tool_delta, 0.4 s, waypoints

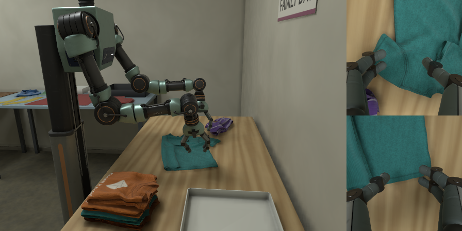R 91 476 1106, 15 93 32, 99 -15 -4, 50, tips 0 -34 145, 12 33 147, -12 33 147. L 135 476 1377, 1 95 -30, -100 0 -1, 63, tips 0 41 145, 12 -39 146, -12 -40 146. Base. Camera 565, -1 28 96, 100 3 0

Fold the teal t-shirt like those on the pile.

R498507505501500500501t500500500m500500500 L499492505499500500503t500502500i500498500m500498500 B559500500
